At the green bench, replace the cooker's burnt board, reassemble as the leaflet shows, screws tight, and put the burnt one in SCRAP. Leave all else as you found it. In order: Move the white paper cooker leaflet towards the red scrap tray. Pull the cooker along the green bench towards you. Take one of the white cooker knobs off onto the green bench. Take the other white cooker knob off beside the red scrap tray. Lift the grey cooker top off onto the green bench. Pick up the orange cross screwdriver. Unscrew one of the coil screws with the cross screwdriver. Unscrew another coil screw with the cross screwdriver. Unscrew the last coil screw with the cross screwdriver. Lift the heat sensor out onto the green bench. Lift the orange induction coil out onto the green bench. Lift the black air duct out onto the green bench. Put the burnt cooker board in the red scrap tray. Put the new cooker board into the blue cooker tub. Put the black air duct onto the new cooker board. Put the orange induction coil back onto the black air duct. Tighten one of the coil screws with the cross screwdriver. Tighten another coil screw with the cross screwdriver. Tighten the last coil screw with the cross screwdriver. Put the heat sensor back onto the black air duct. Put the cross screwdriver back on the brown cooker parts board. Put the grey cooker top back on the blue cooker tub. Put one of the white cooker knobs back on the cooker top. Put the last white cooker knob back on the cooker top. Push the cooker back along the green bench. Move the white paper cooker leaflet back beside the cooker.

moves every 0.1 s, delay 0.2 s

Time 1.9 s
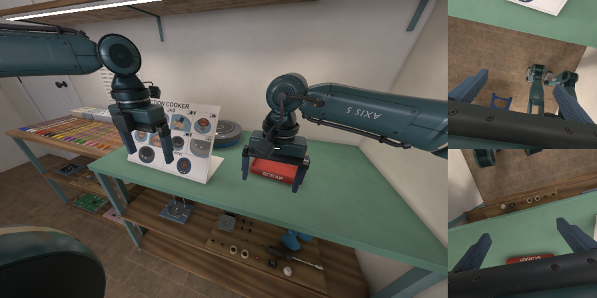C531 R526567320500600501406500534110e589524279 L451553328501600501594499466110e391501283

hold
R500499500 L500499500
R500495500e500495500 L500495500e500495500
R500489500e500489500 L500489500e500489500
R500484500e500483500 L500484500e500483500
R500480500e500480500 L500480500e500480500
R500476500e500478500 L500476500e500478500
R500473500e499476500 L500473500e501477499
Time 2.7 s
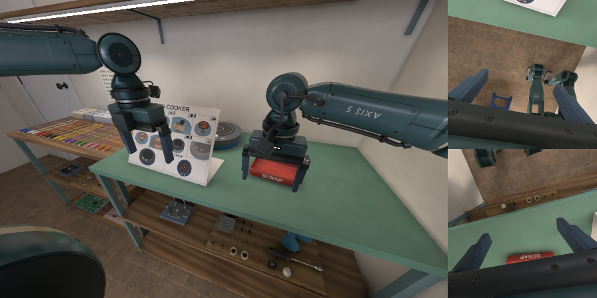C531 R526567320500600501406500534110e588522279 L451553328501600501594499466110e391500283

R500476500e499477500 L500476500e501478499
R500479500e500479500 L500479500e500479500
R500480500e500479500 L500480500e500479500
R500479500e500479500 L500479500e500479500
R500480500e500480500 L500479500e500479500
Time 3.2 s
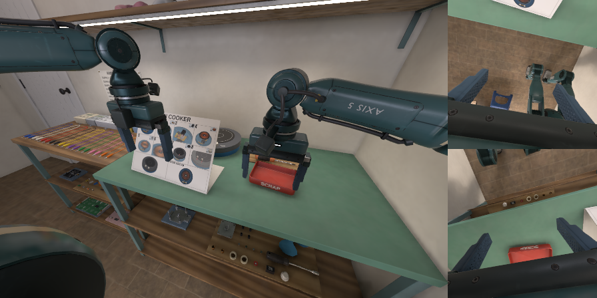C531 R526565320500600501406500534110e588522278 L451552328501600500594499466110e391500282

R500479500e500479500 L500478500e500479500
R500480500e500480500 L500480500e500479500
R500479500e500479500 L500479500e500479500
R500479500e500479500 L500480500e500479500
R500479500e500479500 L500479500e500479500
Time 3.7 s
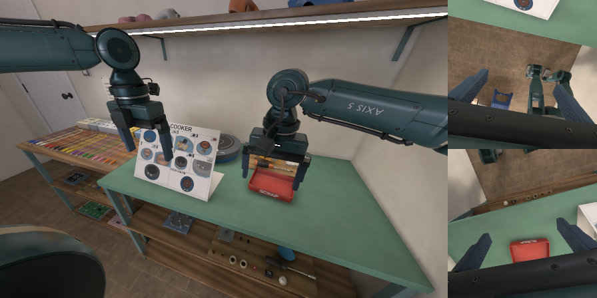C531 R526565320500600501406500534110e588523278 L451552328501600501594499466110e391501282

R500478500e500479500 L500479500e500479500
R500480500e500479500 L500480500e500479500
R500479500e500479500 L500479500e500479500
R500479500e500479500 L500479500e500479500
R500479500e500479500 L500479500e500479500
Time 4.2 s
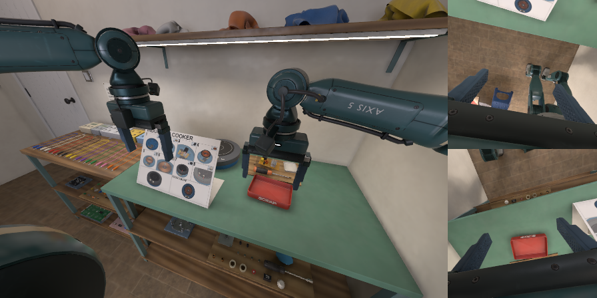C531 R526565320500600501406500534110e588522278 L451552328501600500594499466110e391500282

R500481500e500480500 L500481500e500480501
R500480500e500479500 L500479500e500479500
R500480500e500479500 L500479500e500479500
R500481500e501480500 L500481500e500480501
R500486500e501483501 L500487500e499482502
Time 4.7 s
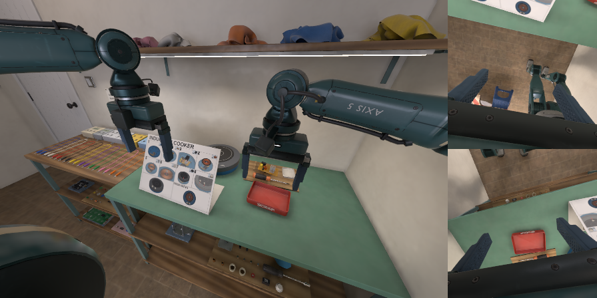C531 R526565320500600500406500534110e588523278 L451552328501600500594499466110e391501282

R500492500e501489500 L500492500
hold
hold
hold
hold
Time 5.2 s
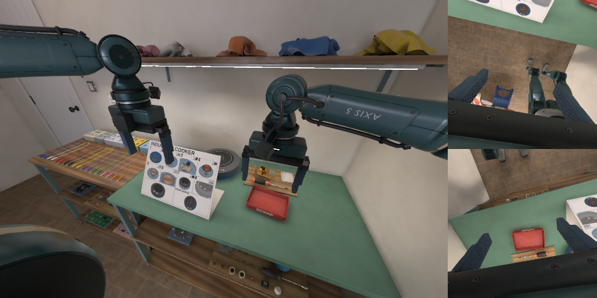C531 R526567320500600500406500534110e589524278 L451554328501600500594499466110e391502283

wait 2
L499500501
L497500501
L495500501500499499500
L493501501e495502494
L490501501501498499500e494502492
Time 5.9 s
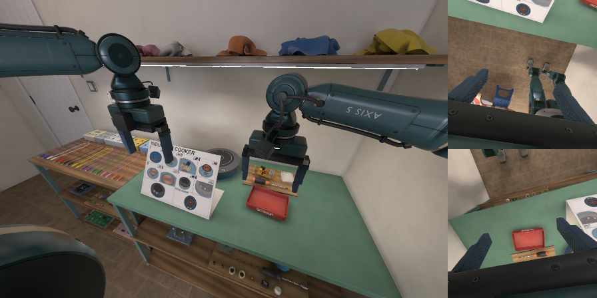C531 R526567320500600501406500534110e588523278 L451553328501600501594499466110e390502282

L488501501501498498500e492503490
L486502501e490506490
L484504502501499498500e490508490
L484505502501498497500e489511489
L484506501500498496500e488512489
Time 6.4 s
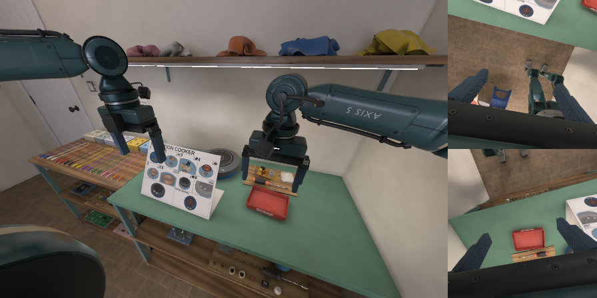C531 R526567320500600501406500534110e589524279 L445554329504600502595497468110e387504279

L483507500500499496500e488514489
L483509500500500496500e487516489
L485512500500500495500e488518490
L487513499500501495500e488519490
L490515499500502494500e490521493
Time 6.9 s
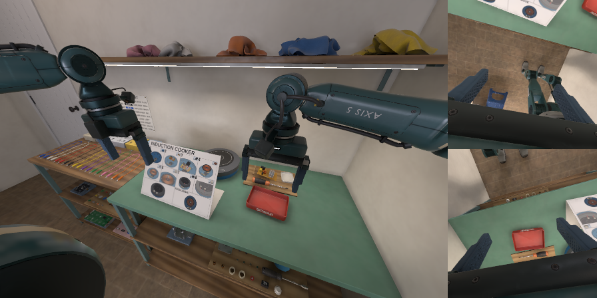C531 R526567320500600501406500534110e589524279 L437558329511599503595490470110e381511273

L493517499499503494500e490523495
L496518499499504494500e491525498
L500519499499506494500e492526500
L504520499500507494500e494526502
L508520499500508494500e496526505
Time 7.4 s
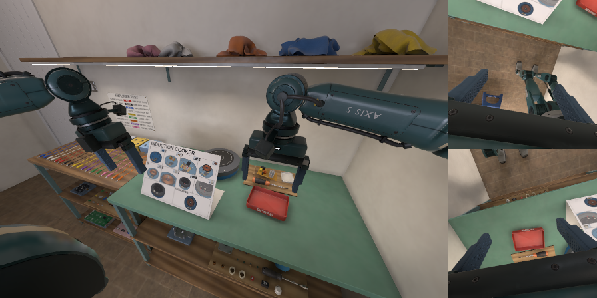C531 R526567320500600501406500534110e589524278 L432567329523597501591479465110e374526269

L512519500500510495500e498524509
L515518500500512495500e500524513
L517517500501512496500e502521514
L520515500501513496500e503518517
L521515500501514497500e504515518
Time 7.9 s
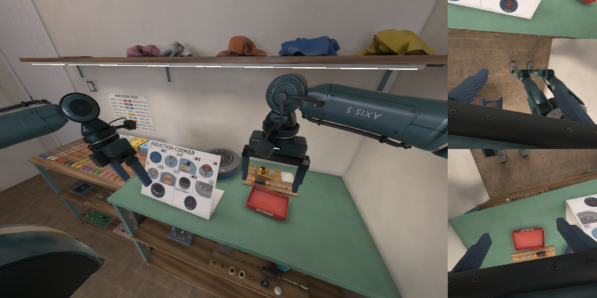C531 R526567320500600501406500534110e589524278 L438577329533594496581470450110e373538274

L521513501502515499500e507512519
L521512500503515500500e508509520
L521510500503515501500e509507520
Re500498499 L520508499504515501500e509502519
Re500499499 L518507500504515502500e510497518
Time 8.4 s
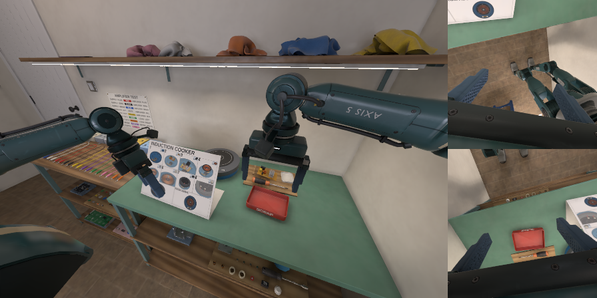C531 R526567320500600501406500534110e589523278 L449584329533594491564470429110e377545284

L516505501505516503500e511495518
Re499499500 L514504501505516505500e512491519
Re500503501 L511504501504514506500e511488516
L507503502505512506500e510487513
L504502502505511506500e508487510
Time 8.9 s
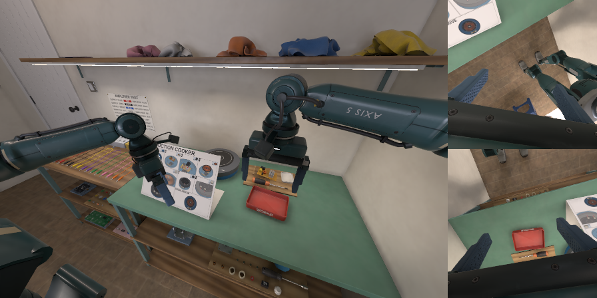C531 R526567320500600501406500534110e588523278 L457587329525596490544479413110e382541293

L502501502504510506500e508487509
L500500503504509506500e507486507
L499500504504508506500
L498500503503507505500e507487505
L497500503503506505500
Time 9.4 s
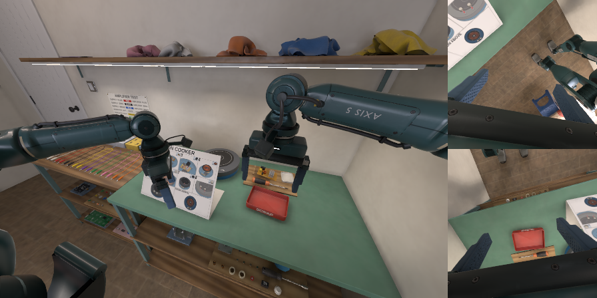C531 R526567320500600501406500534110e588524279 L458588331512599494529491405110e386535298

L496498504503505505500e504487502
L496499503503505505500e503488501
L496498503502504504500e504489501
L497499502502502503500e502493500
L497499502501501502500
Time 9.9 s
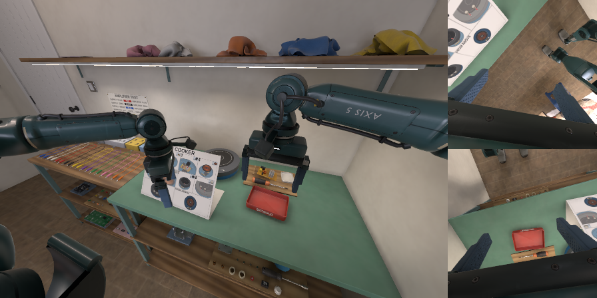C531 R526567320500600501406500534110e589524279 L457588333503600498519498402110e389529299

L498499501501501501500
hold
L500500500
hold
hold
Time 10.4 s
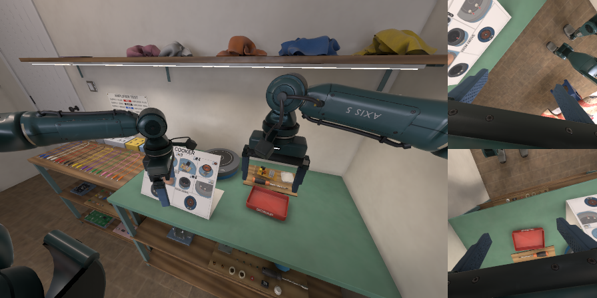C531 R526567320500600501406500534110e588524279 L456587333500600500517500402110e389528299

B500500501
B502503510
B506507526
B509512544
B512516558
B513519567
B514519570
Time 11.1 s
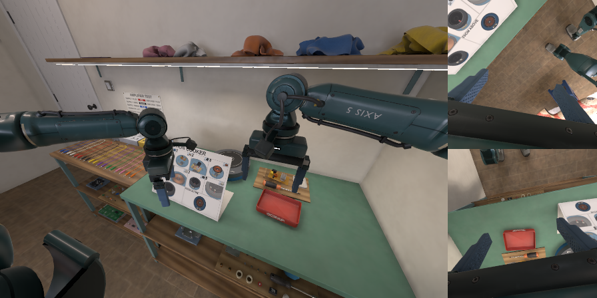C531 R526567320500600501406499534110e588524278 L456587333500600500518500402110e388528299

B513519567
B512517560
B509513547
B506508531
B503503514
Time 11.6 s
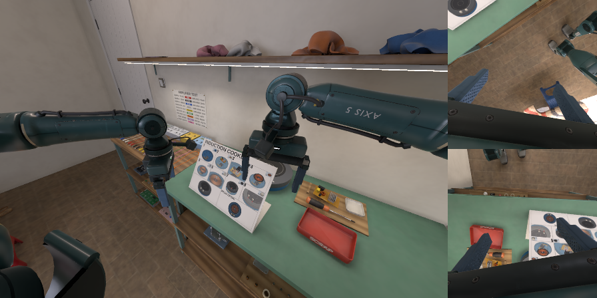C531 R526567320500600500406500534110e589524278 L456587333501600500518500402110e389528299

B503502511
B506504523
B511507541
B516510555
B519512564
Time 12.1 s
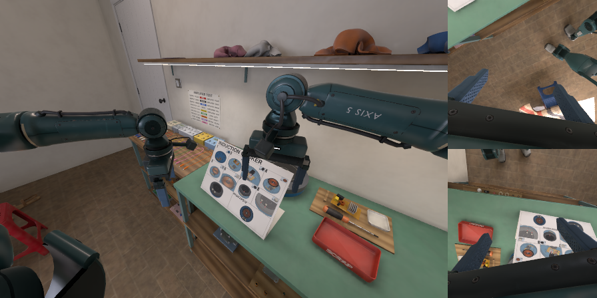C531 R526567320500600501406499534110e588524279 L456587333500600500518500402110e388528299

B520513569
B519513569
B517512563
B514510552
B510507537
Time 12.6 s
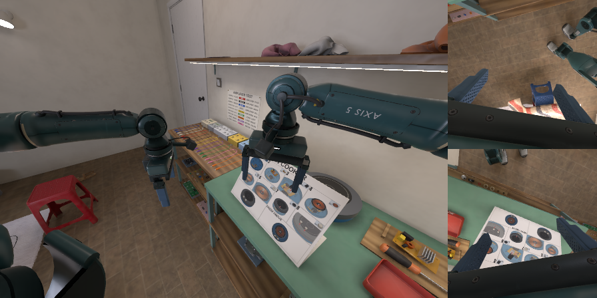C531 R526567320500600500406500534110e589524278 L456587333501600500518500402110e389528299

B505503520
B503501511
B506501517
B511502534
B516504551
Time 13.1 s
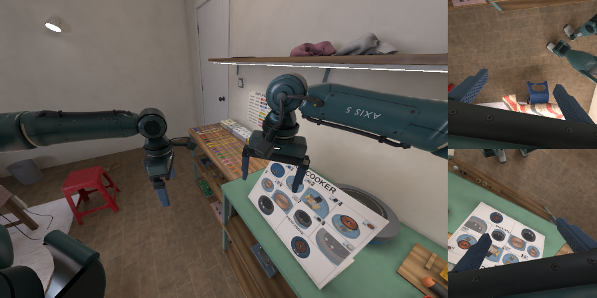C531 R526567320500600501406499534110e588524279 L456587333500600500518500402110e388528300

B520505562
B523506568
B523505570
B521505565
B517504554
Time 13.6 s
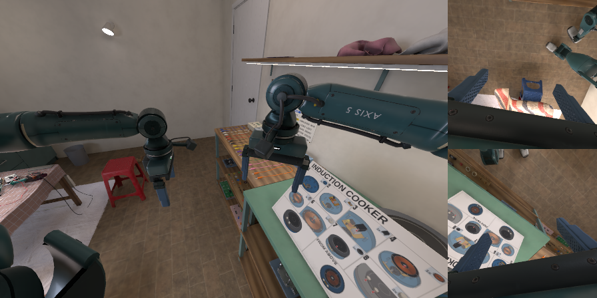C531 R526567320500600500406500534110e588524279 L456587333500600500518500402110e389528299

B513503540
B507502523
hold
hold
hold
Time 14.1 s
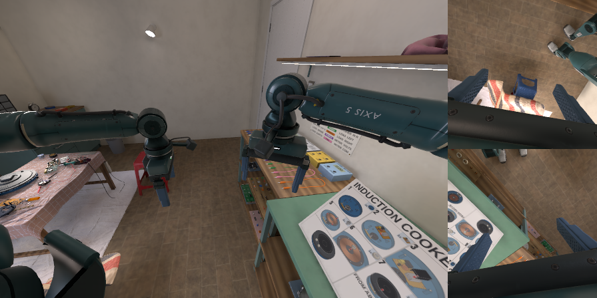C531 R526567320500600500406500534110e589524278 L456587333501600500518500402110e389528299

hold
hold
hold
hold
R524500494495517501460
R548500489490535501460
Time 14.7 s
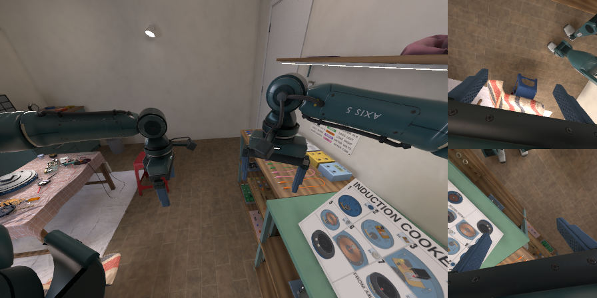C531 R526567320500600501406500534110e589524278 L456587333500600500518500402110e389528299

R561501487488544501460
R559501487488543501460
R558500487488543501460
R557500487488543501460e533503468
R557500488488543501466e529502468
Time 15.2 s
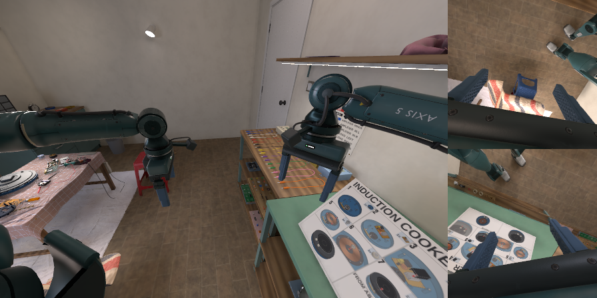C531 R551567315493599485444508583079e607527266 L456587333500600500518500402110e389528299

R557500489488543501500e526504468
R557500489488543501500e523505469
R557499489488543501500
R556499490488542501500
R556500491488542501500
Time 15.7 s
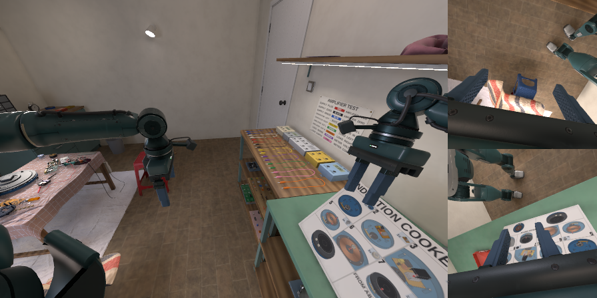C531 R581567309474594477518528594040e621529250 L456587333500600500518500402110e389528299

R555504491488543501500
R553510492489542500500
R550524493489538500500
R545537494491532501500
R542548494492530501500e506514488
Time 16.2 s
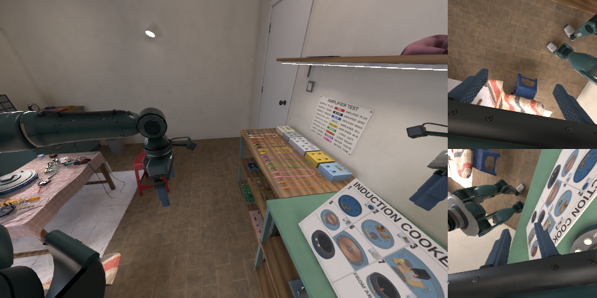C531 R610569305456589486575545549040e627533238 L456587333500600500518500402110e389528299

R538549494493527500500e505516492
R523531496495517500500e502511496
R509512499
hold
hold
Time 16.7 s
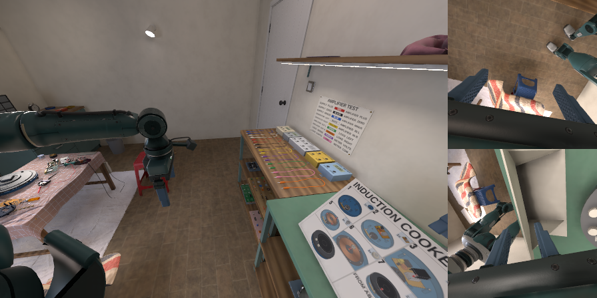C531 R628589303449586495586551507040e628539235 L456587333500600500518500402110e388528299

hold
hold
R494508500
R489516501
R486521501500499500500
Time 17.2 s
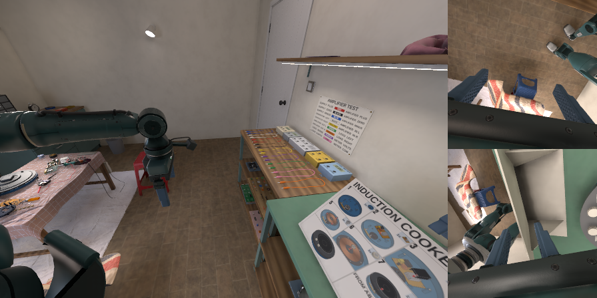C531 R627590303450586496586550507040e629540235 L456587333500600500518500402110e389528299

R487520501
R487521501
R488519501
R492512500
R497504500500500500460
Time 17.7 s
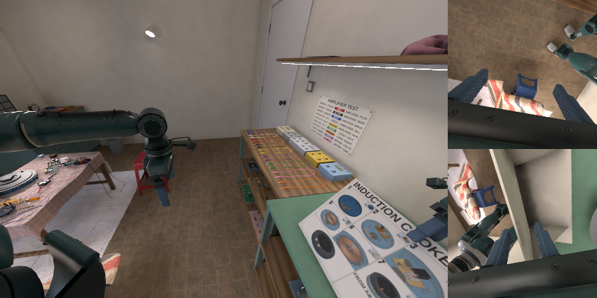C531 R621600303450587495586550508040e629543234 L456587333500600500518500402110e389528299

hold
hold
hold
hold
hold
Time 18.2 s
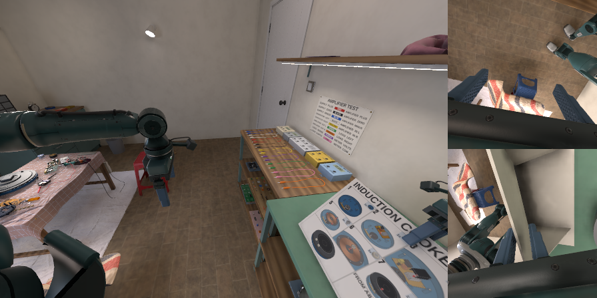C531 R620602303450587495586550508018e629544234 L456587333500600500518500402110e389528299

hold
R501501499500500500500
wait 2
R500498500
R500486500
R500472501
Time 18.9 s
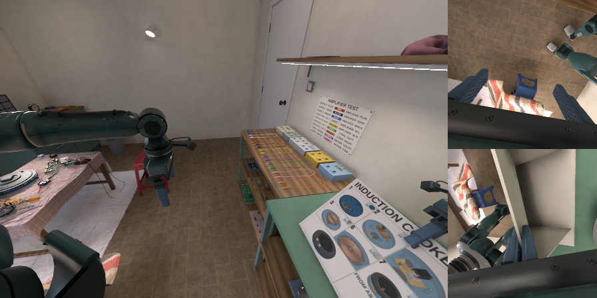C531 R620602303450587495586550508003e629544234 L456587333500600500518500402110e389528299

R500463501
R500462501
R500462501
R500466501
R500477500
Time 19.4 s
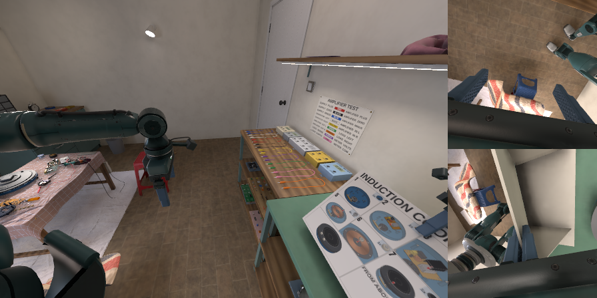C531 R620587303451587495586550508003e629538233 L456587333500600500518500402110e389528299

hold
hold
hold
B500500499
B500500495
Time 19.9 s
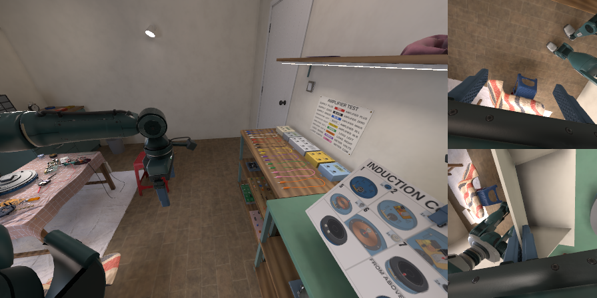C531 R620579303450587495586550508003e629537233 L456587333500600500518500402110e389528299

B500500486
B500501476
B501501465
B501501456
B501501447
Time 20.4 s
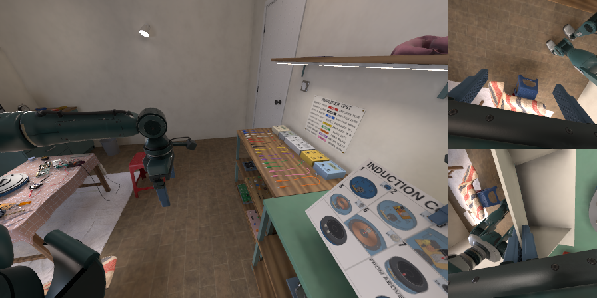C531 R620579303450587495586550508003e629537231 L456587333500600500518500402110e390528301

R500499500 B501501439
B502501432
B502501426
B502502421
B502502419
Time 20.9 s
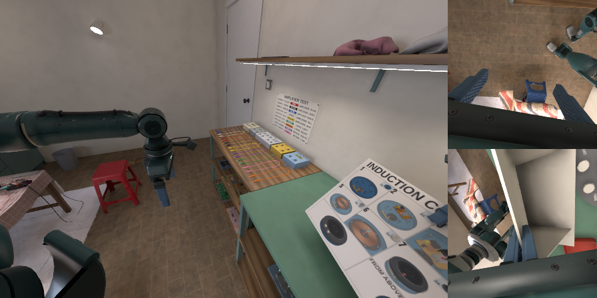C531 R620579303450587495586550508003e629537230 L456587333500600500518500402110e391528302

B502502418
B502501417
B501502417
B501502421
B502502423
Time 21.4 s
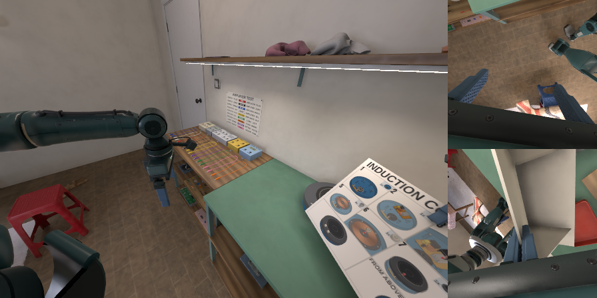C531 R620579303450587495586550508003e629537229 L456587333500600500518500402110e391528302

B502501429
B502501433
B501501441
B501501449
B501501459
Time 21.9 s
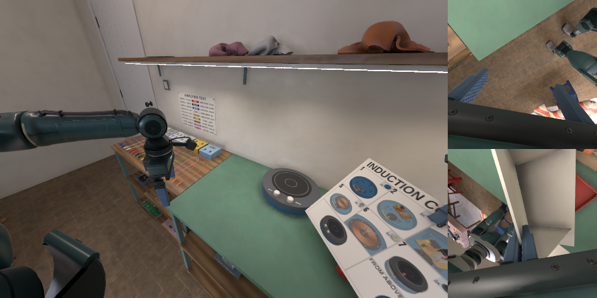C531 R620579303450587495586550508003e629537231 L456587333500600500518500402110e390528301

B501501469
B500500479
B500500489
hold
hold
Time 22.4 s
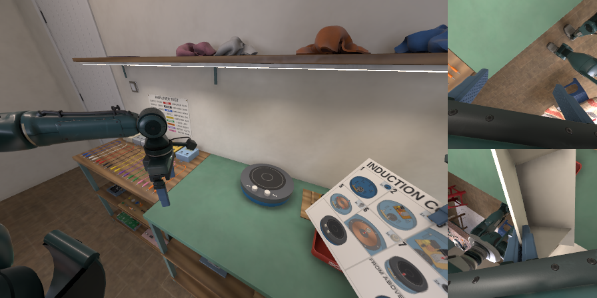C531 R620579303450587495586550508003e629537233 L456587333500600500518500402110e389528299

hold
hold
R501499499500498501500
R505499497500490501500
R510499495500482501500
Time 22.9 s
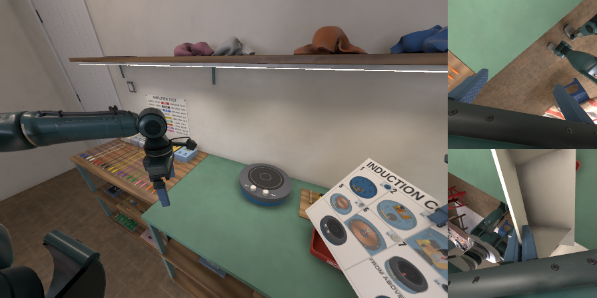C531 R620579303450587495586550509003e629537234 L456587333500600500518500402110e389528299

R513499495500478501500
R514499495500477500500
R513499494500477500500
R513500494500477501500
R514500494500477502500e490489516
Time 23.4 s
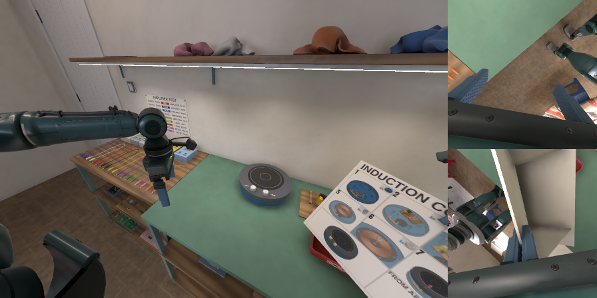C531 R625579301454587480579550535003e626537241 L456587333500600500518500402110e389528299

R514500494500477501500e489481515
R515498494500477500500e489482514
R514498494499477500500e489487514
R515499495499477501500e490492512
R515499496500477501500e493495509
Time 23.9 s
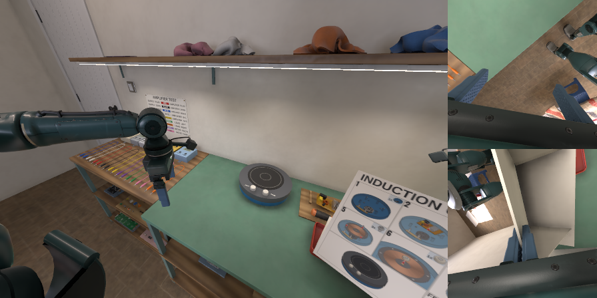C531 R633579298468587462555550567003e620530251 L456587333500600500518500402110e389528299

R515499496500477501500e495498506
R515499496500477501500e496497503
R515499495499478501500
R515499495499477501500
R514500496500477501500
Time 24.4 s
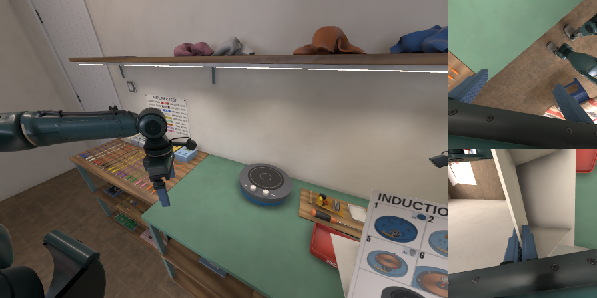C531 R641579296487587452522550584003e618528253 L456587333500600500518500402110e389528299

R515499497500477501500
R515498497500478501500
R515499497499478500500
R515499497499477500500
R516499497499477498500
